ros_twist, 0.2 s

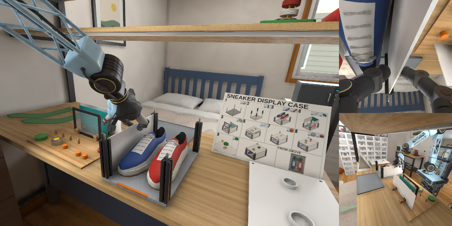R 645 32 150, 56 29 -78, -36 93 9, 15, tips 0 -20 176, 30 122 159, 0 18 178, -30 122 159. Base. Camera 240 -482 421, 73 61 -31, 65 -76 6

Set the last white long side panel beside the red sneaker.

twist: {linear: {x: -0.015, y: 0.019, z: 0.103}, angular: {x: 0.02, y: 0.09, z: -0.09}}
gripper: {position: 0.015}
thumb: {thumb_x: 0.000, thumb_y: 0.000, thumb_z: 0.000}
index: {index_x: 0.000, index_y: 0.005, index_z: 0.001}
middle: {middle_x: 0.000, middle_y: 0.000, middle_z: 0.000}
ring: {ring_x: 0.000, ring_y: 0.000, ring_z: 0.000}
cmd_vel: {linear: {x: 0.000, y: 0.000}, angular: {z: 0.00}}
